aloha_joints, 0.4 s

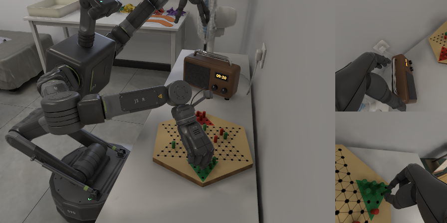R joints 129 47 -107 84 68 -82 77, 666 -351 59, 0 0 -100, 76 -64 0, 1, tips 15 35 124, 16 57 126, 6 45 62, -10 43 55, -22 42 51. L joints 154 33 -85 87 98 -100 55, 512 137 330, 0 0 -100, -100 0 0, 96, tips 15 12 123, 21 -106 124, 4 -106 125, -13 -107 122, -28 -104 102. Torso joints 105. Base. Camera 734 -895 625, -24 78 -57, 96 29 0
[2.685, 0.577, -1.491, 1.518, 1.705, -1.749, 0.960, 1.00, 0.015, 0.012, 0.123, 0.021, -0.106, 0.124, 0.004, -0.106, 0.125, -0.013, -0.107, 0.122, -0.028, -0.104, 0.102, 2.255, 0.828, -1.860, 1.473, 1.194, -1.435, 1.347, 0.01, 0.015, 0.035, 0.124, 0.016, 0.057, 0.126, 0.006, 0.045, 0.062, -0.010, 0.043, 0.055, -0.022, 0.042, 0.051, 0.105, 0.000, 0.000, 0.000]

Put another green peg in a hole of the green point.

[2.685, 0.577, -1.491, 1.518, 1.705, -1.749, 0.960, 1.00, 0.015, 0.012, 0.123, 0.021, -0.106, 0.124, 0.004, -0.106, 0.125, -0.013, -0.107, 0.122, -0.028, -0.104, 0.102, 2.247, 0.827, -1.861, 1.472, 1.190, -1.430, 1.352, 0.00, 0.016, 0.047, 0.120, 0.018, 0.045, 0.122, 0.006, 0.045, 0.062, -0.010, 0.044, 0.055, -0.022, 0.042, 0.051, 0.105, 0.000, 0.000, 0.000]
